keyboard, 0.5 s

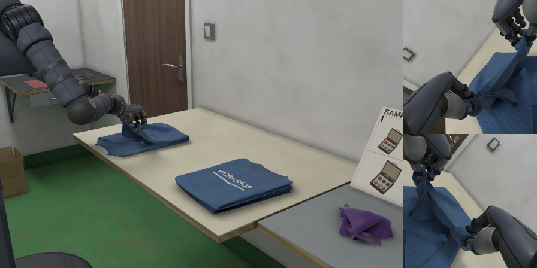R -278 578 1813, 32 92 22, 53 -37 76, 3, tips 15 35 126, 23 53 126, 4 53 128, -13 48 122, -28 49 109. L -371 577 1966, 32 92 23, -91 36 -19, 0, tips 15 -40 125, 22 -53 126, 4 -51 126, -13 -47 122, -27 -48 110. Base. Camera 1489, -1 32 95, 100 2 0

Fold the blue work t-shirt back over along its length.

R> a20 f3 s12 i1 l3 x3 L> a20 f4 s12 i2 l2
